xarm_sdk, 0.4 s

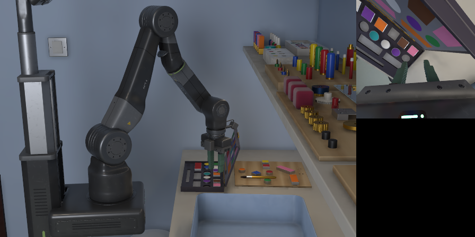R 435 146 94, 1 3 -100, 61 -79 -2, 37. Base. Camera 182 -1568 731, 7 97 -25, 100 -7 -2
arm.set_servo_cartesian([434.7, 145.9, 93.5, -178.9, -1.3, 37.5])
arm.set_gripper_position(288)
base.move(0.0, 0.0, 0.0)

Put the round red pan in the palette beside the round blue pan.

arm.set_servo_cartesian([497.9, 80.0, 121.8, -176.9, -2.2, 38.1])
base.move(-0.2, 0.2, 0.0)
